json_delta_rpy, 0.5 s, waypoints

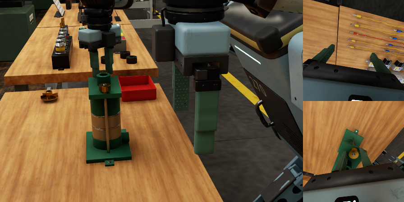R 524 -155 206, -1 1 -100, -76 -65 0, 37. L 419 458 326, 0 0 -100, 0 100 0, 110. Base. Camera 520 867 516, -12 -92 -37, -99 13 -1

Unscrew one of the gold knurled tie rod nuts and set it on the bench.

{"right": {"position": {"x": -0.1, "y": 0.5, "z": -0.3}, "rotation": {"roll": -0.4, "pitch": 0.1, "yaw": -30.5}, "grip": 0.24}, "left": {"position": {"x": -0.1, "y": 0.1, "z": 0.5}}, "base": {"forward": 0.0, "left": -0.2, "turn_left": 0.0}}
